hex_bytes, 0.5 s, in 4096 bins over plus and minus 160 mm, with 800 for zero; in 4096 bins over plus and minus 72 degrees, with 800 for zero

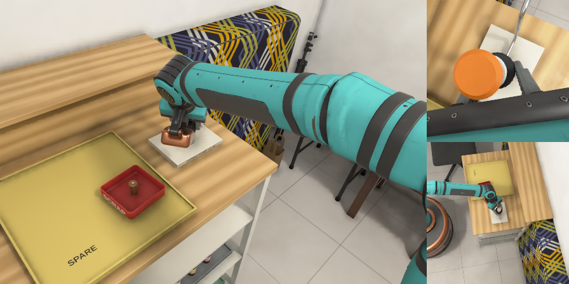R -17 560 717, 8 87 48, 99 -1 -15, 54. Camera 1438, 6 65 75, 100 -10 0

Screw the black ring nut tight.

8317D381B53F7F6D00997
